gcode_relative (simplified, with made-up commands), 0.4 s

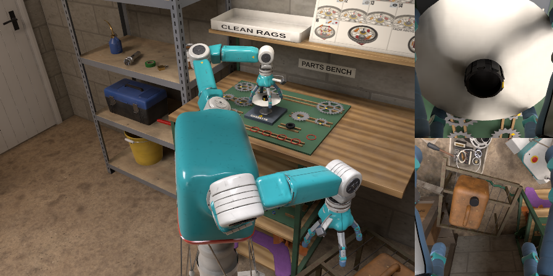R 294 -384 1002, 0 0 -100, 0 100 0, 126, tips 0 -73 123, 72 0 123, 0 72 123, -72 0 123. L 309 519 956, -1 -1 -100, 6 -100 1, 126, tips 0 75 122, 74 0 122, 0 -71 123, -72 0 123. Base. Camera -40 -1076 1824, 3 84 -55, 99 -9 -7

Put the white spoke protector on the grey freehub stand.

T2 G91 G1 X0.1 Y-0.4 Z-20.1 A0.0 B0.0 C0.0 S117.8
